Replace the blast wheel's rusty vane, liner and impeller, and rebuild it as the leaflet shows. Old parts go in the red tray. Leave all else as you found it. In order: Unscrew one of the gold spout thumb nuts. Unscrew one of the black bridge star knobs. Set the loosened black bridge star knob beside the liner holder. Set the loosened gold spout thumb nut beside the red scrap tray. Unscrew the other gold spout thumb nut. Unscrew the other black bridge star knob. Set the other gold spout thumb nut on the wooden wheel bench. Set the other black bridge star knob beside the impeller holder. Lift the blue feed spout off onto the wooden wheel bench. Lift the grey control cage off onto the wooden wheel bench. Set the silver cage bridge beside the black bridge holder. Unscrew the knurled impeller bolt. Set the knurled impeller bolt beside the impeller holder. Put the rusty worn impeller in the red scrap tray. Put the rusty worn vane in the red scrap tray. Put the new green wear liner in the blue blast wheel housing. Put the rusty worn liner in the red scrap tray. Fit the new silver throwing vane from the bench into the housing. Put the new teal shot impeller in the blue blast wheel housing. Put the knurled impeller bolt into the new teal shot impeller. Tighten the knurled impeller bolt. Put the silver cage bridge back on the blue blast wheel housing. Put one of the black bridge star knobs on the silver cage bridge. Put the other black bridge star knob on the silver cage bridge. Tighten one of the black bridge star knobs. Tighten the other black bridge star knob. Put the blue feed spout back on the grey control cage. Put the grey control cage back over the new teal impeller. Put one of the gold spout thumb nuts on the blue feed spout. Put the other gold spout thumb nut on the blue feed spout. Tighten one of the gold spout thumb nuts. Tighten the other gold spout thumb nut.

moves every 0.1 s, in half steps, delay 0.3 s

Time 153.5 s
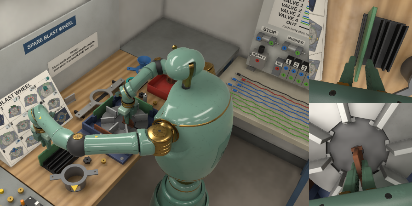C544 R482855576499600500558500581008e522806636 L389846522501600500582499442022e440780472

R553406569500530500500
R570422591501540498500e581430578
R580452604499548497500
R582480604499550497500
R585496603501548498500
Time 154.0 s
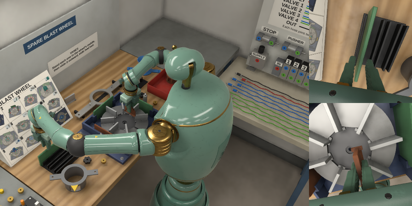C544 R487838585498600500567501574008e527791645 L389846522501600500582499442022e440780472

R585498601501548498500
R588500600501550498500
R591500599501550498500
R591500597501548498500
R590500596501548498500
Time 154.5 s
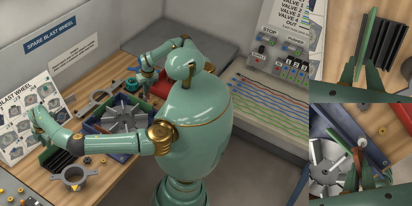C544 R508832611498600500592502539008e560784662 L389846522501600500582499442022e440780472

R591504597501550498500
R595514594501550498500
R595544592500550500500
R595576592500548500500
R597596593500548500500
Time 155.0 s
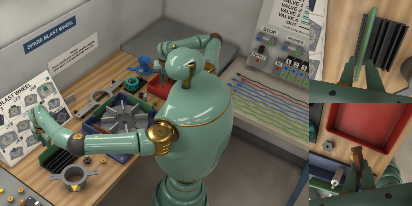C544 R531832637499600500600501496008e600779660 L389846522501600500582499442022e440780472

R595598588502546501500e551490462
R582588572503540499500e530500477
R564572552503530499500
R536546529503516499500
R515522510500506500500
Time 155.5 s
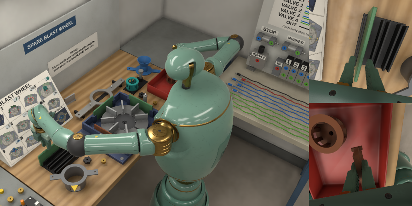C544 R555852661499600500589501454008e623773647 L389846522501600500582499442022e440780472

R504512501500502500500
R501510498
hold
hold
R498502499499500502512
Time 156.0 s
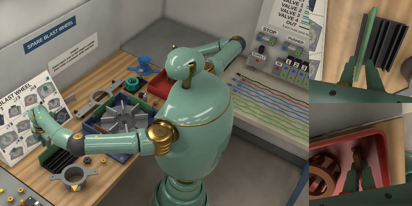C544 R565863668499600500581501442008e625773646 L389846522501600500582499442022e440780472

R498498499
R498486499
R500466500
R501436498
R497408497
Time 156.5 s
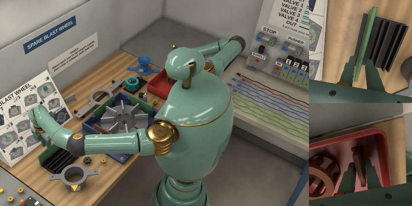C544 R564864668499600501581501442020e624774646 L389846522501600500582499442022e440780472

R483400483498506499500e514490486
R463406467498514499503
R436434443498524499500
R414464422499532497500
R404486410499536497500
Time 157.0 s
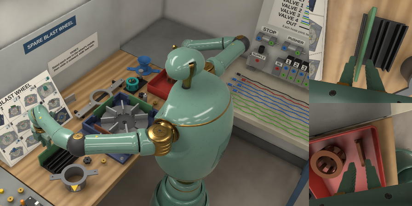C544 R563846667499600501580502440020e629770643 L389846522501600500582499442022e440780472

R403496407498538499500
R406500404497538501500
R408498405497538501500
R409498403498538499500e361550543
R409498403498538499500e351542531
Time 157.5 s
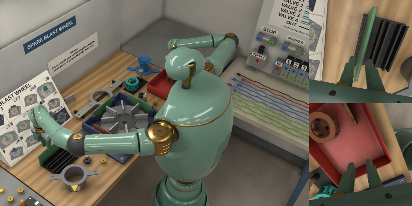C544 R541837648500600501560501420023e613774654 L389846522501600500582499442022e440780472

R410498404500538500500
R414498401500538500500
R415498399498538499500
R417498398497538501500
R417498398499538502500
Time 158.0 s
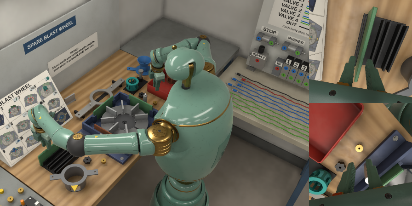C544 R517836623500600501530501405023e577786663 L389846522501600500582499442022e440780472

R418498396499538502500
R420498395497538501500e378492432
R421498393497538501500e387492420
R423498393499538502500e398490414
R424498392499538502500e407488407
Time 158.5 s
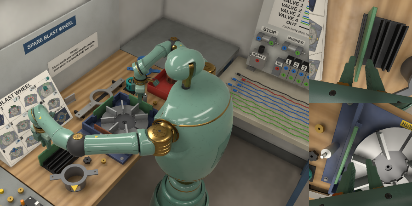C544 R495836596500600501497501400023e538785654 L389846522501600500582499442022e440780472

R424498390497538503500e418488400
R426500390497538503500e430490396
R432510393497536503500e442500394
R438520404499532502500e455508399
R457524432499522502500
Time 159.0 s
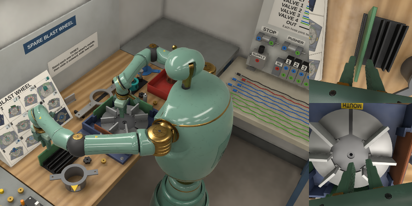C544 R475836568500600501464501407023e511781630 L389846522501600500582499442022e440780472

R478522464497512503500
R492514488497506503500
hold
hold
hold
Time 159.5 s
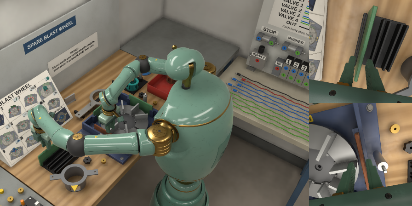C544 R462840546500600501443501418023e500783607 L389846522501600500582499442022e440780472

R497512501 L503506499499502502500
R497526503 L503516497
R497538503 L501530496499500502500
R499542502 L501538498
R502532501 L503532499
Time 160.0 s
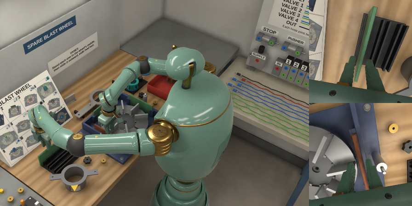C544 R461842546499600500442500418023e500784607 L389846522501600500581499442022e440780472

R502518501 L501518498
hold
L502500501
hold
R501498498500500500477 L502498501500500500478
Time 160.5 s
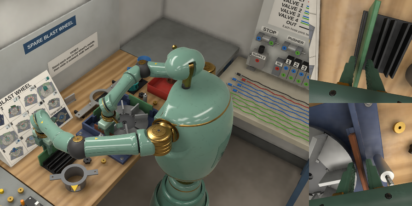C544 R461850547499600500442500418023e501789607 L390854521500600499581499442022e441784472

hold
hold
hold
hold
hold
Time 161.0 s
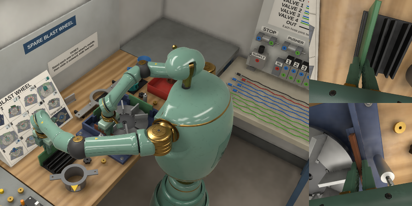C544 R461851547499600500442500418008e501790607 L390854522500600499581499442007e441784472

R500486500 L500486500
R500468500 L502468501
R502434501 L504432501
R503404499e497440507 L509404504502504501500
R506388502e499430508 L529384513502520501500
R511386511e506426517 L556388526502538501500
R526404538499500504500 L585404541500556500500
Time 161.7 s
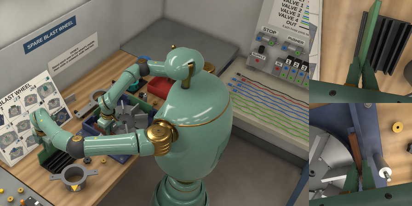C544 R461845547500600500442500418008e501786607 L390849522500600499581499442008e440781471

R547428563495500507500 L607428551501572498500
R563460588493500506500 L617456558501580498500e501482496
R574480599492500505500 L620478556501582498500e500490504
R577494602492502505500 L620494555501582498500e498498516
R577494600493500506500 L620492556501582498500e496504526
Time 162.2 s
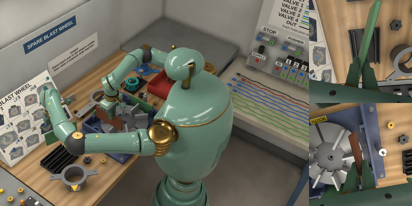C544 R466822554498600498442497418008e504770617 L405825529499600499553499415008e441770466

R581496602493500506500 L620496555501582498500e495504541
R581494602492500505500 L617498553499580497500
R579494601492500505500 L604514548499570497500
R579494601493500506500e643526568 L586534539499558497500
R578494598493502506500e656526556 L553546523501536498500
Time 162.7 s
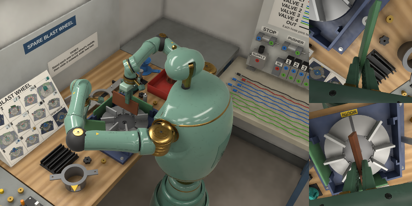C544 R485820580492599491443488419008e526773647 L435823544498600499482499402008e441770471

R580496599493502506500 L525548507501516498500
R581494597493500506500 L509534499
R581494595493500508500 L504514500499502497500
R582494598493500508500 L503500499
R584498599493500506500
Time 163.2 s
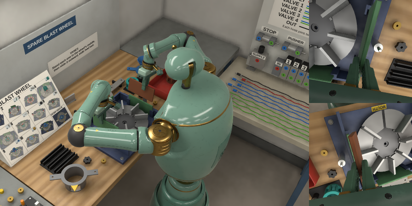C544 R505820607487598483443479420008e565780663 L453833552499600500442499418008e440777480

R581512597493502506500
R576532591493502506500
R564560574493502506500
R546584552
R525596529
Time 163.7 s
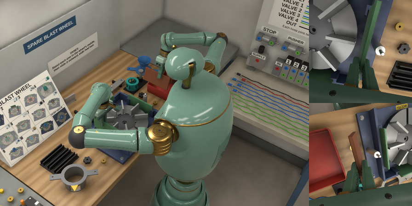C544 R526822632482595475445469422008e607776657 L453836552500600500442499419008e440779481

R511594511
R503580499
R501562496
R501538496
R501516498
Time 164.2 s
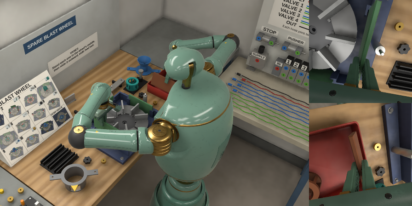C544 R536844644480594472446466423008e617774652 L453836552500600500442499419008e440779481

R499506497
R499504497
R501502498499500502500
hold
hold
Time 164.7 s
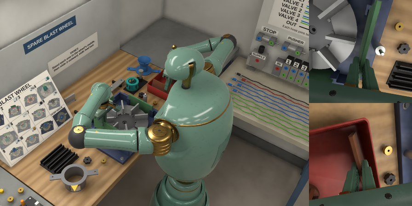C544 R536855644480594473446466423008e614776653 L453836552500600500442499419008e440779481

R506506502502500501512 L500504500
R510512508502500501523 L500512500501498498500
R511518515 L503514499
R511518517499500502513 L503514499
R510520512 L501516498498500499500
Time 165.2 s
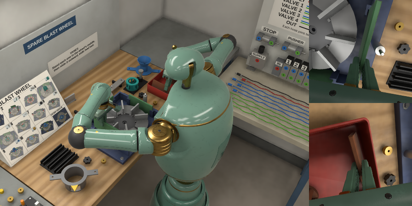C544 R536856644480594472446465423019e614776654 L453836552499600500442499419008e440780481

R508522507 L501516498
R506522507 L501514498
R509518510 L503516499
R513510516 L501516498
R516504521 L501518498
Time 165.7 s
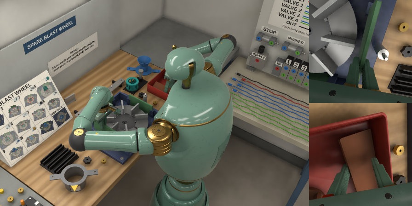C544 R539862648479594472446465423044e614776654 L453842553500600500442500418008e440784481

R512500513 L501520496
R507500505 L501520498
L501516498
L501508498
L501502498
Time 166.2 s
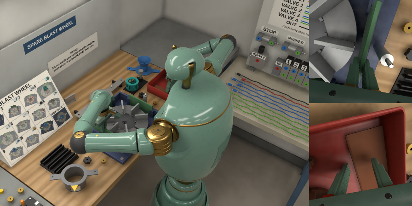C544 R542864652479594472446465423044e614776653 L453848552500600500442500418008e441788481

hold
hold
R500484500e510502495 L501504498500500500511
R499464502503498499500 L501500498
R496432509508482497500 L503484499
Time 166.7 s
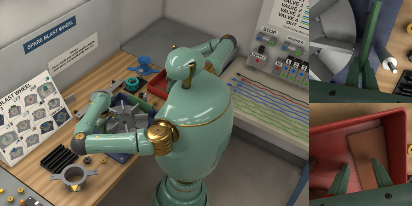C544 R542865652479594472446465423044e614776653 L453851553500600500442500418008e441790481

R496408522514460492482 L503464499
R489396541523432490500 L503442499
R483400556530412490500 L499426497500496500500
R480422563534404494500 L495440492500480500500
R479452560535408498500 L491468479500458500535
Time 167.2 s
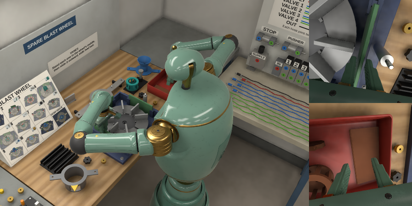C544 R541849655488596476461473412029e616775652 L454846552500600500442500418019e440788481

R484482543526434499500 L483488466500428500500
R489502524515462501500 L477496455501402498500
R496506511508482501500 L473498447501390498500
L471498446501386498500
L471498446500384500500
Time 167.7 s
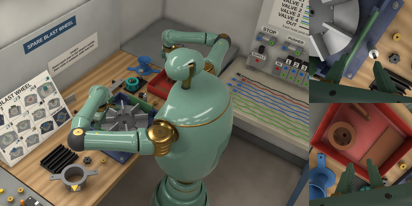C544 R536835669501600498529498404026e607778657 L451836547499600500478500402054e440778476

L473500447500384500500
L473500447499386497500
L471500446499386497500
L471500446500384500500
L471500446500384500500
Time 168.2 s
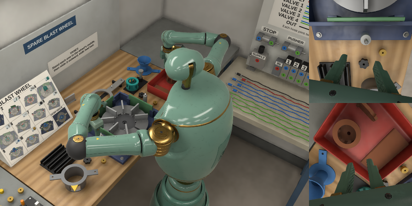C544 R536836670500600501534501406026e607778657 L443836533499600501573501432054e442771461

L471498446501384498500
L471502446499386497500
L472522449498392499500
L477540455500402500500e513506471
L484538468500432500500
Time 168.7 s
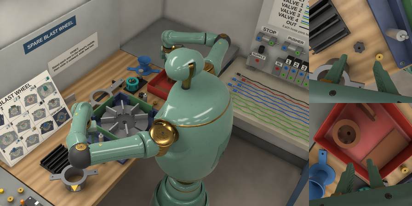C544 R536836670500600501534501406026e607778657 L435836519499600501595500530054e447768449

L490524481500462500500
L497512492500484500500
hold
hold
hold
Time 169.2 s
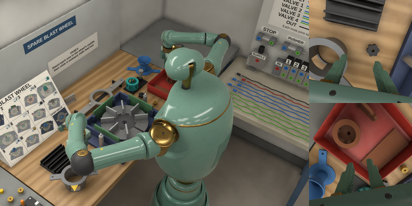C544 R536836670500600501534501406026e607778657 L431844510499600500558500581054e450769442

B501501503
B503504514
B505508529
B508512543
B510516556
B512519565
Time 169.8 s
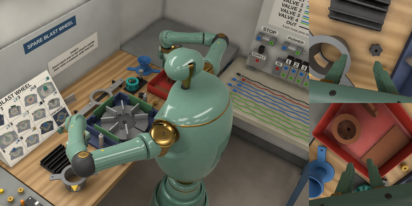C544 R531836669500600501536501407026e604778657 L430844507499600500555500583054e450769440

B512521571
L501500498 B513522574
B513521574
B512520569
B511518560
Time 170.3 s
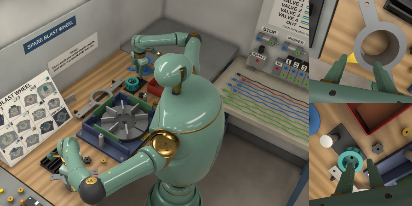C544 R491836653500600501556501417026e568778658 L428844472499600500536500593054e461769414

B509514548
B506510535
B503505520
hold
hold
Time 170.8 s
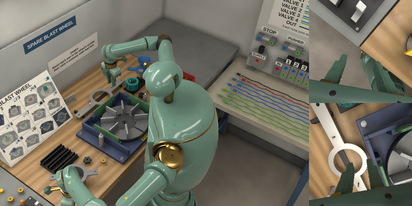C544 R456836628500600501573501431026e527778650 L434844438499600500515500599054e480769387

hold
hold
hold
hold
hold
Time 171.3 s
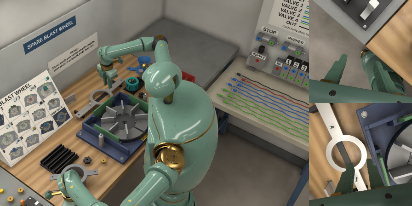C544 R453836626500600501574501433026e521778648 L435844435499600500512500599054e484769384

R489500500
R472498500
R438498500
R406500498
R385504499
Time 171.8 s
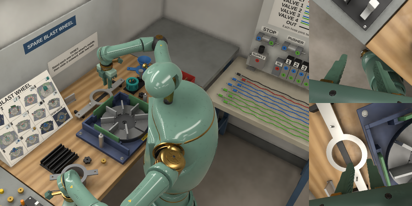C544 R451836626500600501574501433026e521778648 L435844435499600500513500599054e484769384

R374510499
R372534498501500503500
R374560499
R380574499501498503500
R391572499
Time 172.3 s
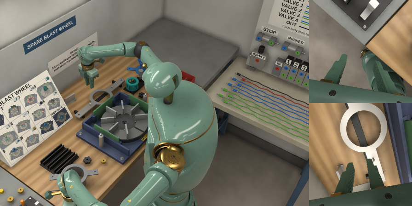C544 R424838626501600500574500433026e498785642 L435844435499600500513500599054e484769384

R425550499
R460526500502500505500
R484508502
R497502503
hold
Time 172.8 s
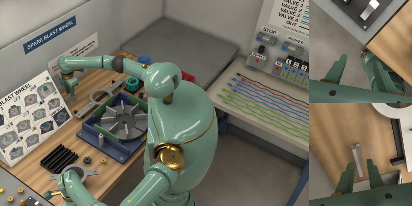C544 R399854625501600500575499434026e472795622 L435844435499600500513500599054e484769384

R500500500
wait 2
R502508501
R502520501
R500528500
R500528500
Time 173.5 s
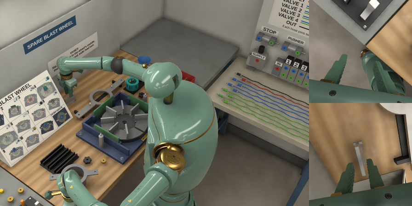C544 R398854625499600500575501434026e470795621 L435844435499600500513500599054e484769384

R500528500
R502528501
R500522500
R500514500
hold
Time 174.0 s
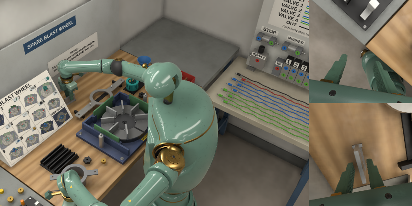C544 R398861625499600500575501434026e470798619 L435844435499600500513500599054e484769384

hold
hold
R502500501500500500474
hold
hold
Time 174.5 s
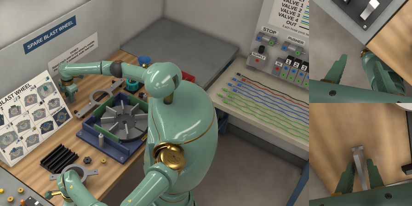C544 R398865625499600500575501434026e469799618 L435844435499600500513500599054e484769384

hold
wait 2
R501486498
R503470497e506482513
R516440491500490500500e519470533
R534414483500476500500
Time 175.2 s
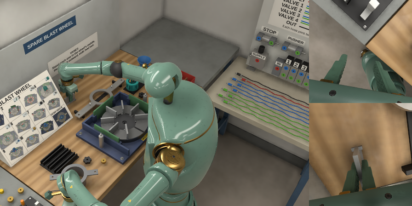C544 R398865626499600500575501434008e469799618 L435844435499600500513500599054e484769384

R562400466500456500500
R588400450498438499500
R604418441499426497500
R609438439500420496500
R609466439500420496500
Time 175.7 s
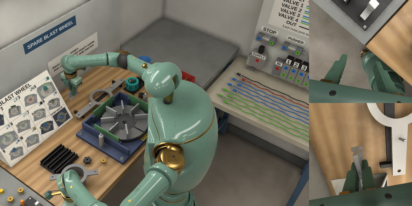C544 R407846620498600501588502452008e477793628 L435844435499600500513500599054e484769384

R609486439499420497500
R609498439499420497500
R609498439499422497500
R603498443499426497500
R590498449499434497500
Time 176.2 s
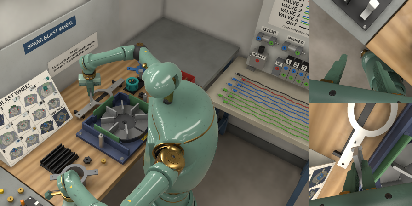C544 R434836604498600501598501521008e495787641 L435844435499600500513500599054e484769384

R563498464499454497500
R536498479499474497500
hold
hold
R500498500
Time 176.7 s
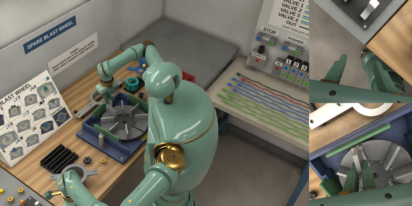C544 R456836592500600500573500568008e505785645 L435844435499600500513500599054e484769384

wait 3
R501498498
R500498496500498500500 B500500499
R496498494 B499499497
R491498490499498502500 B499499495
R490498488499498502500 B499498493
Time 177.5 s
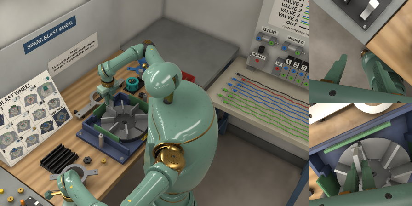C544 R457836592500600500571500570008e506785645 L435844435499600500513500599054e484769384

R487498484500496500500 B498497491
R484498481500494500500 B498497489
R483498478500494500500 B498497487
R480498475500496500500 B497497486
R478498472500494500500 B497496485
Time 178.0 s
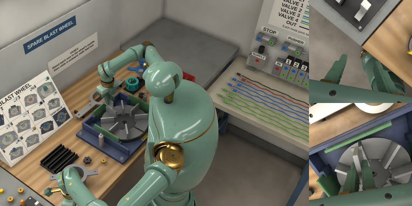C544 R456836591500600500571500571008e505787645 L434844439499600500515500599054e482769386

R477496470499492502500 B497495483
R474498468499492502500 B496495481
R472498468500492500500 B496495480
R471498463500492500500 B496495480
R469498463500492500500 B496495479
